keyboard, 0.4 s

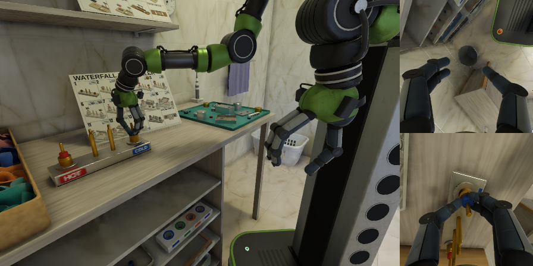R -248 234 643, 8 100 -5, 92 -9 -37, 11, tips 0 -15 145, 12 12 146, -12 14 146. L 169 181 309, -37 93 -1, 93 38 4, 60, tips 0 39 145, 12 -38 146, -12 -38 146. Base. Camera 314, -1 36 93, 100 2 0

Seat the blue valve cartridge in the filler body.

R> a1 s1 x11
